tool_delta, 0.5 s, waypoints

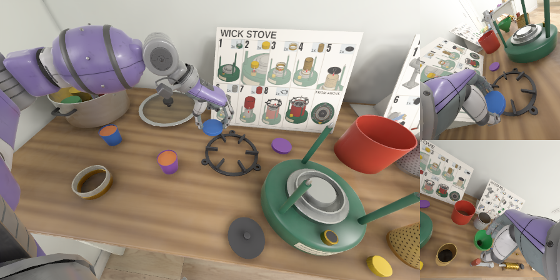R 478 117 35, 0 100 0, 46 0 89, 40, tips 15 19 125, 24 74 125, 7 74 125, -10 40 66. L 7 325 354, 1 100 0, -99 1 -15, 52, tips 15 -13 124, 24 -80 125, 6 -79 125, -10 -43 56. Base. Head 33 48. Camera 1269, 0 74 67, 100 0 0

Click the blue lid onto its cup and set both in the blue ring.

R500500499500500500499t500500500r500500500 L463695494499501482485t504463490i498521496m500518495r500500500 B500500500
